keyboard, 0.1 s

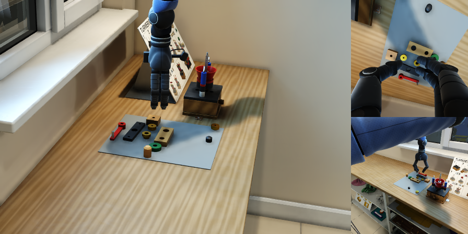R -15 694 1613, 1 100 -2, 9 -2 -100, 33, tips 0 -29 177, 15 27 178, -15 27 178. Base. Camera 814, 2 42 91, 100 -6 0

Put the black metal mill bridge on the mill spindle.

> a8 f9 s9 e3 x1
